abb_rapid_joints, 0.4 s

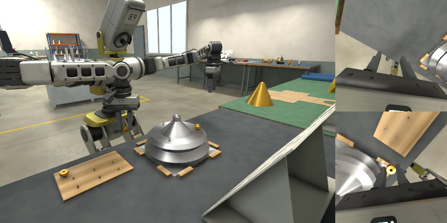R joints 105 51 -99 122 -80 88 -59, 363 -180 941, 0 0 -100, -78 -62 0, 26. L joints 106 67 -91 102 -81 102 -132, 420 340 1002, 0 0 -100, 21 -98 0, 52. Torso joints 355. Base. Camera 911 -529 1224, -65 69 -34, 73 68 -1
T_ROB_R: MoveAbsJ [105.1,51.4,-98.8,122.0,-80.4,87.7,-58.9], vmax, fine, tool0;
T_ROB_R: g_MoveTo 25.9;
T_ROB_L: MoveAbsJ [105.9,66.8,-90.6,101.6,-80.9,102.3,-132.0], vmax, fine, tool0;
T_ROB_L: g_MoveTo 51.8;
Set_torso [355.2];
Set_base [0.0,0.0,0.0];

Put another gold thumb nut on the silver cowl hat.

T_ROB_R: MoveAbsJ [104.4,39.0,-95.4,115.5,-78.4,88.7,-92.4], vmax, fine, tool0;
T_ROB_R: g_MoveTo 0.0;
Set_base [-0.2,0.0,0.0];
